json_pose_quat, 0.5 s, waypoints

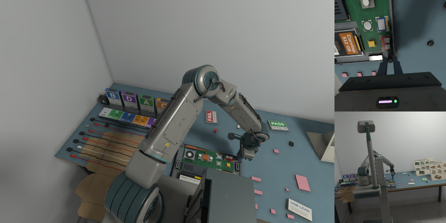R -322 -370 57, 0 0 -100, 0 -100 0, 16. Base. Head -74 49. Camera -56 74 815, 18 -64 -75, -96 -27 0
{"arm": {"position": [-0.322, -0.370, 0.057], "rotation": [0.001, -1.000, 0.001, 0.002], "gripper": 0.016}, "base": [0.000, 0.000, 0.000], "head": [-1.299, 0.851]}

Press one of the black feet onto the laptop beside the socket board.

{"arm": {"position": [-0.322, -0.372, 0.047], "rotation": [0.000, -1.000, -0.002, 0.002], "gripper": 0.000}, "base": [0.000, 0.000, 0.001]}
